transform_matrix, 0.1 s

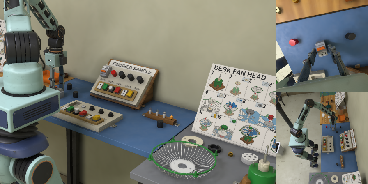R 467 275 47, 0 0 -100, 100 9 0, 50. Base. Camera -805 -987 704, 79 50 -35, 54 -84 5
matrix: -0.091 0.996 0.000 0.467 0.996 0.091 -0.004 0.275 -0.004 0.000 -1.000 0.047; gripper: 0.050
base: 0.000 0.000 0.000

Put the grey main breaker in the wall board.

gripper: 0.010
